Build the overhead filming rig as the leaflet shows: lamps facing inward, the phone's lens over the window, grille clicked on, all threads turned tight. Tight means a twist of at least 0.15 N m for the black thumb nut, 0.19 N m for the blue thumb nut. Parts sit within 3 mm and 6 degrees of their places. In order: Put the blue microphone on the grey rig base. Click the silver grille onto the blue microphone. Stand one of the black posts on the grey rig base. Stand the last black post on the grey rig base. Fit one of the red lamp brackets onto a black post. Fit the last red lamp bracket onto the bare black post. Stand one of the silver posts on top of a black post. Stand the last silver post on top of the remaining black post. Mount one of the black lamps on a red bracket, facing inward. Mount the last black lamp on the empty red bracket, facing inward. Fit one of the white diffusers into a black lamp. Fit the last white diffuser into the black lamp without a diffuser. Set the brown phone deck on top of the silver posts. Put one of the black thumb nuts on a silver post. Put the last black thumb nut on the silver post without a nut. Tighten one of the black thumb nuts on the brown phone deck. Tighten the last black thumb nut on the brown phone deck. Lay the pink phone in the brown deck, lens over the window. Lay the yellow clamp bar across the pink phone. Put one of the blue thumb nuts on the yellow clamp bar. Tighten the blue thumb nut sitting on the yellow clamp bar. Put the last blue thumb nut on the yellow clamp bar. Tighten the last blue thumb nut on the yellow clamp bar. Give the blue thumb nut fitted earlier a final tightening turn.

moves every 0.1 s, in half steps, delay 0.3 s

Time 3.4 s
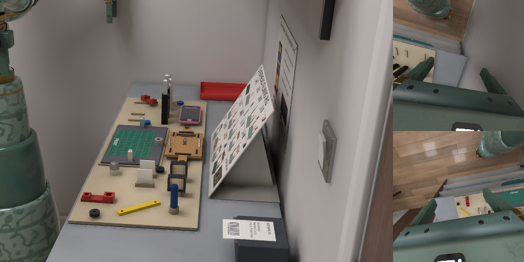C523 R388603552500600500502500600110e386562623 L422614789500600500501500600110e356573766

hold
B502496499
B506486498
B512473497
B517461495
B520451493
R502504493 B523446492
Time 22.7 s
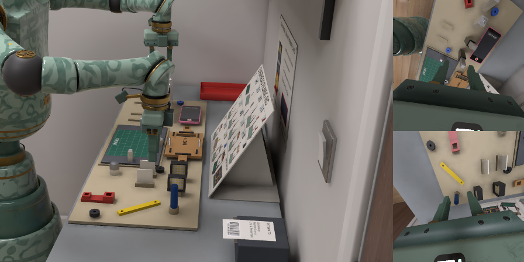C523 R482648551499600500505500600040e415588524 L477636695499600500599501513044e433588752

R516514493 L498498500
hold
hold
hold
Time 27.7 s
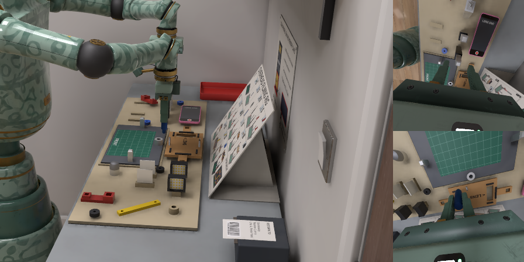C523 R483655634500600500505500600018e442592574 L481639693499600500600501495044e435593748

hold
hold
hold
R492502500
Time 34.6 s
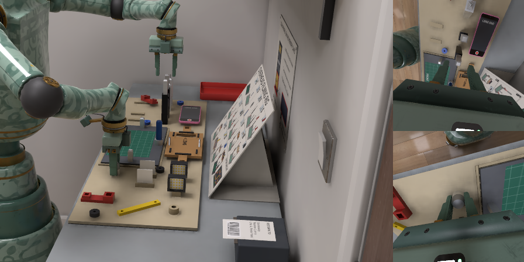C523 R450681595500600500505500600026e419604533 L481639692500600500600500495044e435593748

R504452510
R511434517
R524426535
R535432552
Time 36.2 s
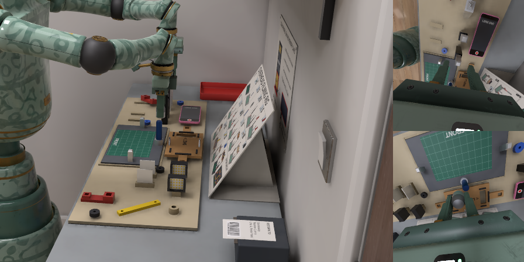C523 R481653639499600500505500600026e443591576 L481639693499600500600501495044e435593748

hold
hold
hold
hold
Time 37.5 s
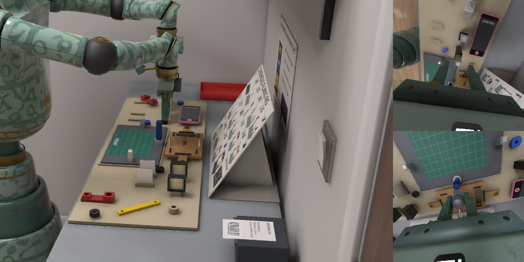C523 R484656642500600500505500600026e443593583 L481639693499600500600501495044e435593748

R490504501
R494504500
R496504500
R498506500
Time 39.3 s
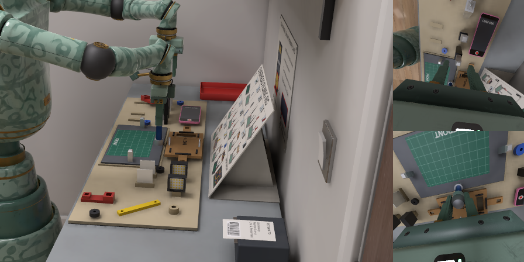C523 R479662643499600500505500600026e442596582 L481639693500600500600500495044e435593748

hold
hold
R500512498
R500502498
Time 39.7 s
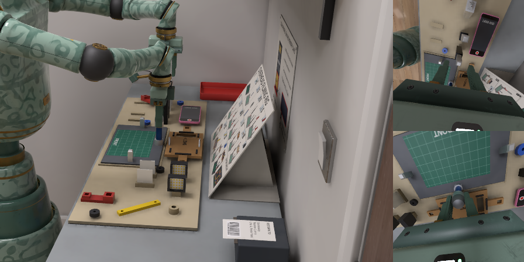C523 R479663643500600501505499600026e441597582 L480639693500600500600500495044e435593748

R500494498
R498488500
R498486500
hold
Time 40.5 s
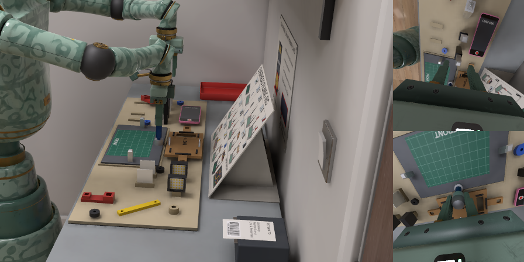C523 R479661643500600500505500600026e442596581 L481639693500600500600500495044e435593748

R500506500 L500536498
R500504500 L500550500
L498558500
R498500500500500500521 L498558500
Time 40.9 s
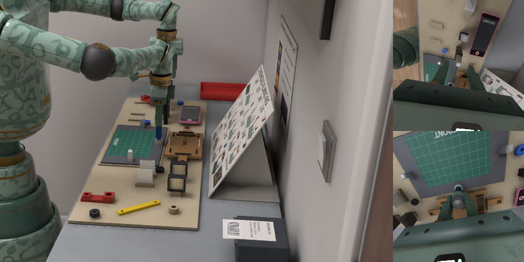C523 R479662643499600500505500600026e442597582 L481641692499600500600501495044e435594748

L498558500
R500498500 L498554500
R500492500 L500538500
R500480500 L500520500
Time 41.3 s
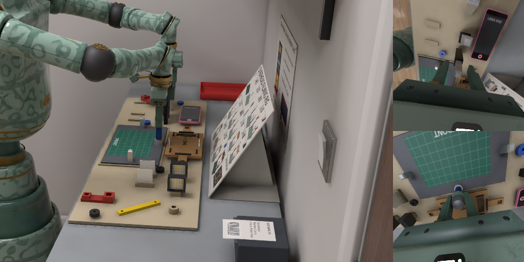C523 R479663643499600500505500600035e442597582 L481653692499600500600501495044e433601747

R498460500 L498508498
R496442496 L498504498500500500460
R493438480 L500500500500500500460
R486446461 L500500500500500500477
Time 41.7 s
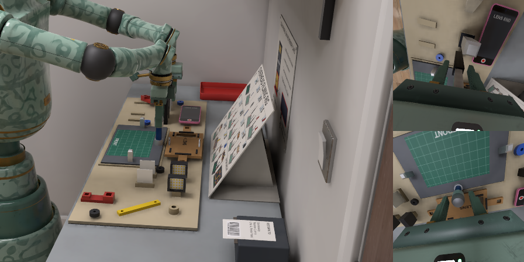C523 R479661643499600500505500600047e442596582 L481661692499600500600501495044e432605746

R479468433
R472488413 L498498500
R467506404498502500500 L498488500
R467514402 L500476500
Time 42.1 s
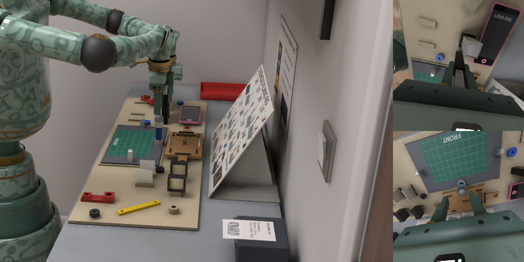C523 R477649639500600500505500600047e443589575 L481662692499600500600501495022e432606746

R467520404500502502500 L500468500
R465522404 L498464496
R467526404 L493456478
R467528406 L488450459
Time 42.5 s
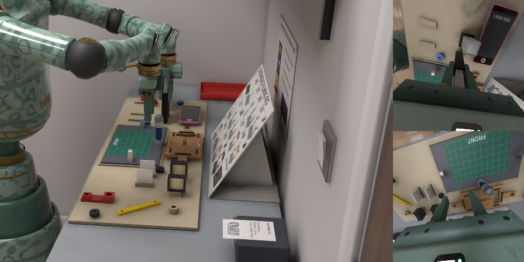C523 R471649620501600500506500600047e438588555 L481660692499600500600501495022e432604746

R467530406e440520429 L481456433
R469532407498502500500 L478466415
R469534409 L475474405
R469536409 L473478403e533492434
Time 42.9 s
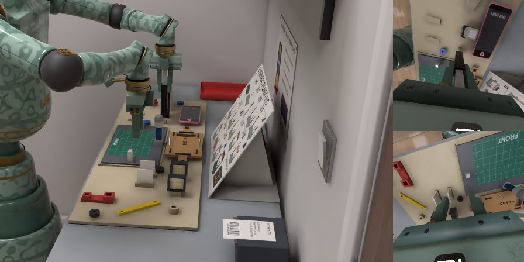C523 R465654600500600501506499600047e428590538 L479651688499600500600501495022e435600745

R469538409 L473482403
R469540411500502500500 L473484403
R470540415 L473488401
R472540421 L473490401
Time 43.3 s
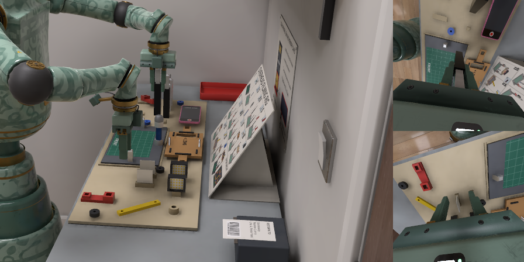C523 R458661580500600500507500600047e414593524 L475645669499600501600501495022e442596733

R479532439 L473494401
R486522461 L473498401e508502414
R493510480 L473502401e501506410
L473506401e495504410
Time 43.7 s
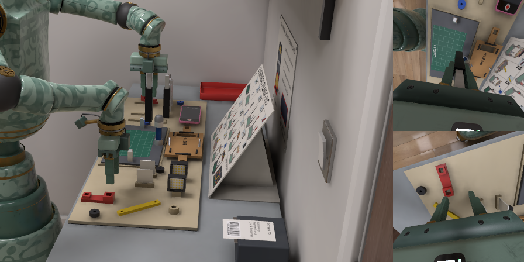C523 R452670562500600500508500600047e401594516 L469643648499600501600501495022e448594716

L473510403e487508411
L475516411e482512417
L483520435498500498500e483512439
L490522460
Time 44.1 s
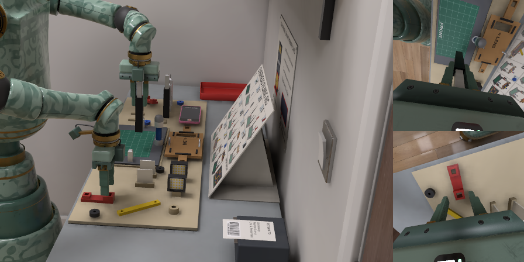C523 R451673556500600500508500600047e397594514 L463643626499600501600501495022e448594697

L495514482
hold
hold
hold
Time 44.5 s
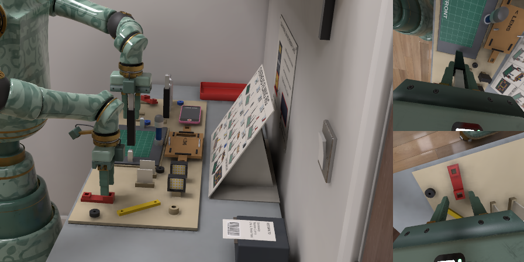C523 R451673556500600500508500600047e397594514 L459647612500600500600500495022e445596683

hold
hold
hold
R500498502
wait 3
L498504500
L498510500
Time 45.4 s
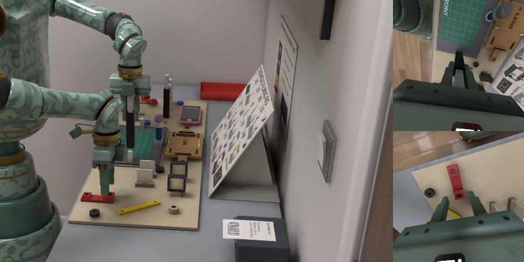C523 R451673557500600500508500600047e397594514 L459648611500600500600500495022e445597682

L498512500
L500508502
L500506502
L498506500
L498508500
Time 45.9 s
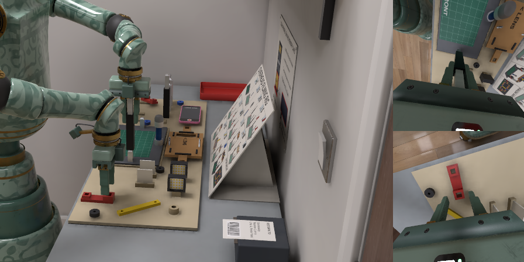C523 R451673557500600500508500600047e397594514 L459650611500600500600500495022e444598682

R498500500 L498508500
hold
hold
hold
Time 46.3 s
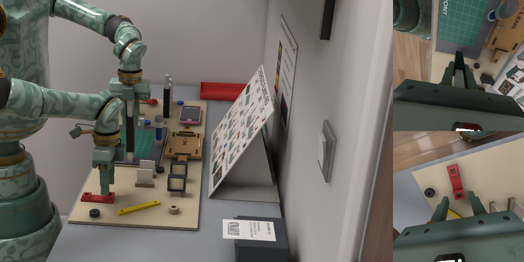C523 R451673557500600500508500600047e397594514 L459651611500600500600500495022e444599682

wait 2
L500512500
L500524500
L500530500
L500528500
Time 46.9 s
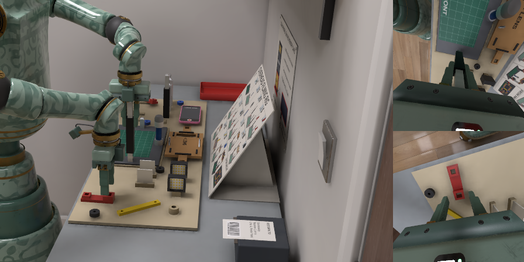C523 R451673557500600500508500600047e397594514 L459652611500600500600500495022e444599682

L500522500
L500512500
hold
L500502502500500500521
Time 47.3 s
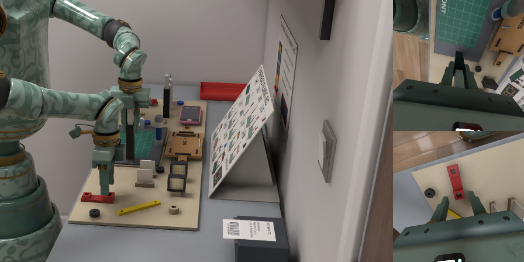C523 R451673557500600500508500600047e397594514 L459658611499600500600501495022e442603682

hold
hold
hold
L498496500
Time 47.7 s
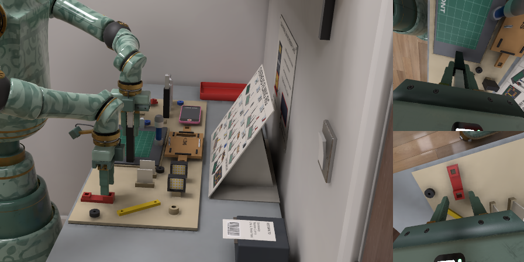C523 R451673557500600500508500600047e397594514 L459659611499600500600501495036e442603682

L498490500
L500480500
L500460500
L500444504
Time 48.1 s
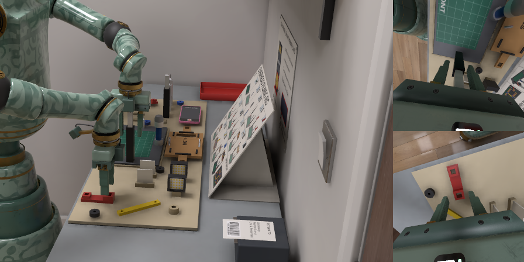C523 R451673557500600500508500600047e397594514 L459659611499600500600501495043e442603682

L503438520
L508444542
L516456569500500500500
L521468591
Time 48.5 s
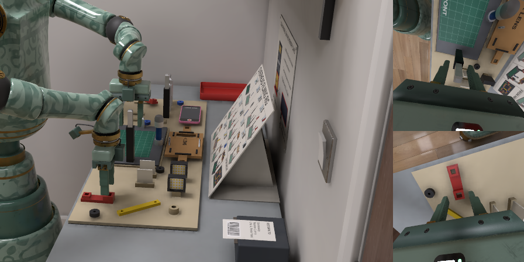C523 R451673557500600500508500600047e397594514 L459650612500600500600500495043e444599683

L523474601
L521476603e505490594
L521478603e499494592
L523482603
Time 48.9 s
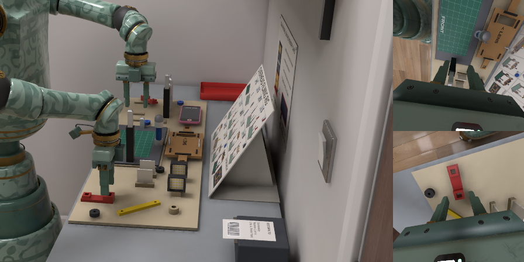C523 R451673557500600500508500600047e397594514 L463642627500600499600500495043e448593696

L523484605
L523486605
L521488605
L523492605e472500578
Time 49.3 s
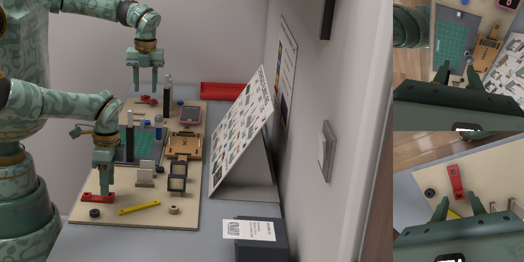C523 R451673557500600500508500600047e397594514 L468637649500600499600500495043e448591716

L523496603e468506572
L521498603
L523498603
L523502603
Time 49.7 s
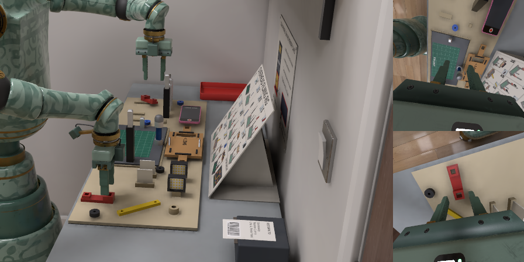C523 R451673557500600500508500600047e397594514 L473635671500600499600500495043e443590734

L523506603
L521510599
L516516575
L511518550
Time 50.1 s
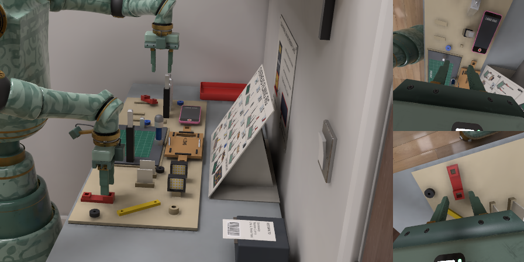C523 R451673557500600500508500600047e397594514 L478635693500600499600500495043e435591748

L505512524
hold
hold
hold
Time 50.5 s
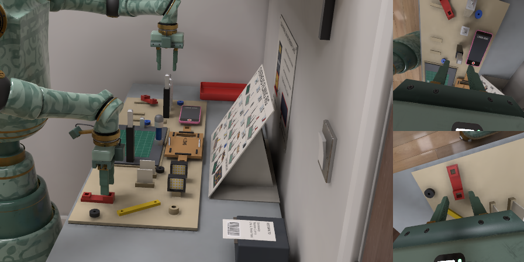C523 R451673557500600500508500600047e397594514 L481639707499600499600501495043e429592756

hold
hold
L498498498
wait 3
L502508500500498500500
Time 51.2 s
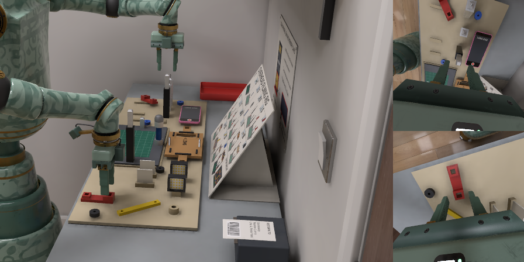C523 R451673557500600500508500600047e397594514 L481639707500600500600500495043e429592756

L502520500
L500536500
L500550500e492536494
L498558500
L498560500
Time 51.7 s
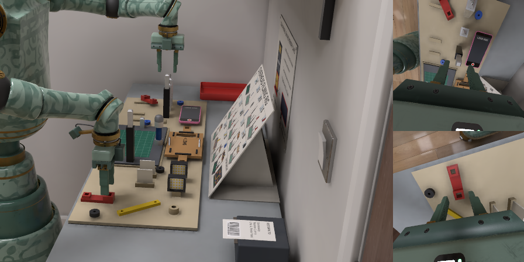C523 R451673557500600500508500600047e397594514 L481641707499600500600501496043e429593756

L500560500
L500556500
L500538500
L498520498
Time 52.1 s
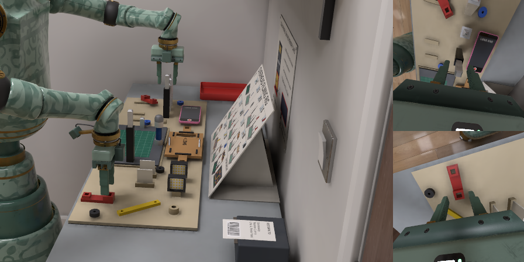C523 R451673557500600500508500600047e397594514 L481653707499600500600501496043e427601755

L498508500
L500504500
hold
hold
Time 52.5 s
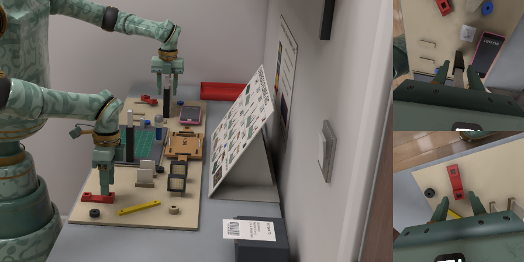C523 R451673557500600500508500600047e397594514 L481661707499600500600501496043e426605753

L498498500500500498460
L498498500500500500460
L498500500500500500460
L500500500
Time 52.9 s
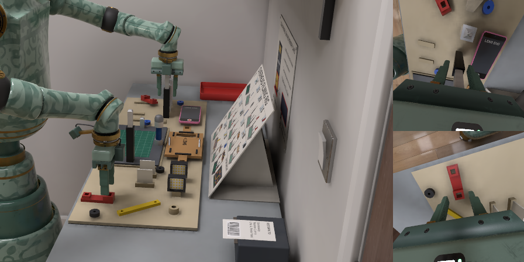C523 R451673557500600500508500600047e397594514 L482662707499600500600501496043e426605753

L500498500
L500488500
L500476500
L498468500
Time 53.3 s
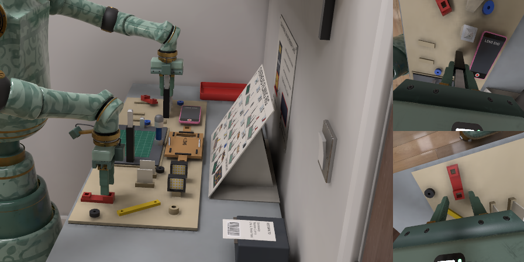C523 R451673557500600500508500600047e397594514 L481662707500600500600500496022e426605753

L496464496
L489456483
L478450465
L467456446
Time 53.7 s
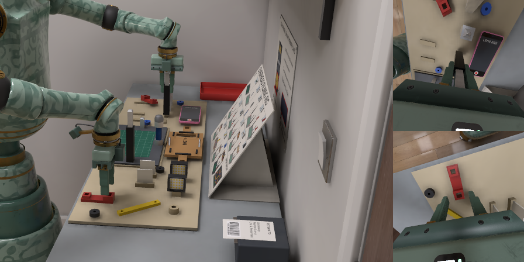C523 R451673557500600500508500600047e397594514 L481658707500600500600500496022e426603754

L458466430
L454474424
L454480422
L454490422
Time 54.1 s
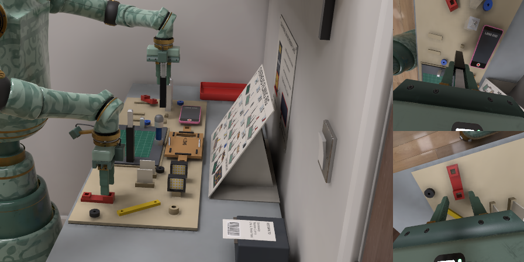C523 R451673557500600500508500600047e397594514 L477649700500600500600500496021e428599754

L456500426
L465512444
L476520463
L487516483
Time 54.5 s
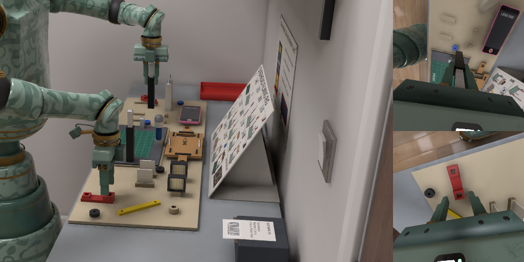C523 R451673557500600500508500600047e397594514 L468645684500600500600500496021e434597748

L496506494
hold
hold
L498504500500502500500
